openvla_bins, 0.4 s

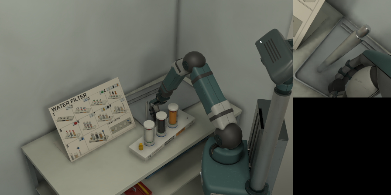R 51 107 2063, 8 88 46, -46 -38 80, 23, tips 15 28 124, 24 65 126, 7 66 125. Base. Camera 1378, -1 -79 -61

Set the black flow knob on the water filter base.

178 96 128 129 147 143 22 128 129 128 128 128 128 128 127 128 128 128 128
